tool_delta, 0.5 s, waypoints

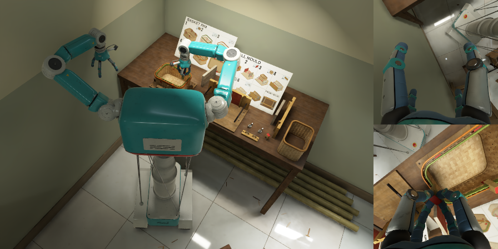R 54 1276 1362, 0 100 0, 32 0 95, 15, tips 0 -15 122, 12 0 122, 0 14 122, -11 0 123. L -410 1147 1248, 0 100 0, 98 0 -19, 126, tips 0 73 123, 73 0 123, 0 -73 123, -73 0 123. Base. Camera 1461, 5 80 60, 100 -6 0

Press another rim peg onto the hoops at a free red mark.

R628481500500500521485t500529478i463501467m501460463r539501463 L500500500500500499500i500500500 B500500499
